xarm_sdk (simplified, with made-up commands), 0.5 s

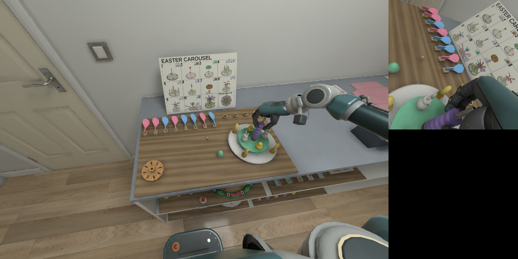R 470 -354 147, 0 0 -100, 73 68 0, 17, tips 16 30 124, 24 62 125, 7 61 125, -10 42 56, -22 42 51. Base. Camera 127 -17 615, 61 -9 -78, -15 -99 0
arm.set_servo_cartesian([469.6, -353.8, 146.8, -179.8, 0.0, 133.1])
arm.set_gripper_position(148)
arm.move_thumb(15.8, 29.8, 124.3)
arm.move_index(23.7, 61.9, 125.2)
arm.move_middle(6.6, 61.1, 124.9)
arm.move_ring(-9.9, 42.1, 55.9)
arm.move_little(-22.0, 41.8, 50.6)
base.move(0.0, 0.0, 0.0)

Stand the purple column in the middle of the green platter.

arm.set_servo_cartesian([469.7, -354.1, 143.7, -179.8, 0.1, 133.1])
arm.set_gripper_position(168)
arm.move_thumb(15.8, 28.8, 124.3)
arm.move_index(24.0, 63.5, 125.2)
arm.move_middle(6.6, 62.7, 124.9)
arm.move_ring(-10.0, 41.6, 56.4)
arm.move_little(-21.3, 41.0, 51.3)
base.move(-0.2, 0.0, 0.0)
